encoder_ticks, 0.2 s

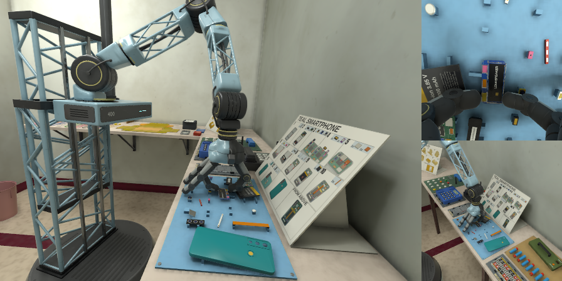R joints -25 54 -43 115 63 38 103, 639 -92 11, 0 0 -100, -96 -28 0, 30, tips 0 -28 158, 30 122 160, 0 25 160, -30 125 156. Torso joints 531. Camera 740 -684 314, -25 94 -22, 96 27 6
1763,2660,1557,3355,2761,2483,3221,30,0,-28,158,30,122,160,0,25,160,-30,125,156,531

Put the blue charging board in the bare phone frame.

1763,2661,1557,3355,2760,2483,3222,10,0,-23,158,30,125,156,0,20,160,-30,125,156,531
